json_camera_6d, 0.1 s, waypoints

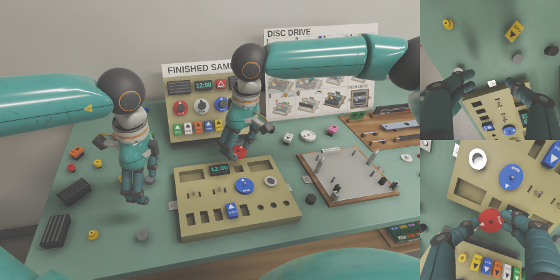R 75 24 631, -1 75 67, -77 42 -48, 36, tips 0 -27 145, 12 25 146, -12 27 146. L -141 98 539, -1 74 67, 19 -66 73, 53, tips 0 35 146, 12 -34 147, -12 -34 147. Base. Camera 1319, 1 -74 -67
{"right": {"position": [0.075, 0.024, 0.631], "rotation": [0.633, 0.521, -0.573, -0.774, 0.416, -0.477], "gripper": 0.036, "thumb": [0.000, -0.027, 0.145], "index": [0.012, 0.025, 0.146], "middle": [-0.012, 0.027, 0.146]}, "left": {"position": [-0.141, 0.098, 0.539], "rotation": [-0.982, -0.135, 0.134, 0.190, -0.659, 0.728], "gripper": 0.053, "thumb": [0.000, 0.035, 0.146], "index": [0.012, -0.034, 0.147], "middle": [-0.012, -0.034, 0.147]}, "base": [0.000, 0.000, 0.000]}

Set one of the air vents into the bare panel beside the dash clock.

{"right": {"position": [0.010, 0.064, 0.585], "rotation": [0.918, 0.273, -0.288, -0.397, 0.608, -0.687], "gripper": 0.021, "thumb": [0.000, -0.017, 0.142], "index": [0.012, 0.018, 0.144], "middle": [-0.012, 0.019, 0.144]}, "left": {"position": [-0.230, 0.088, 0.548], "rotation": [-0.949, 0.203, -0.243, -0.316, -0.641, 0.699], "gripper": 0.053, "thumb": [0.000, 0.035, 0.145], "index": [0.012, -0.035, 0.147], "middle": [-0.012, -0.035, 0.147]}, "base": [0.000, 0.000, 0.000]}
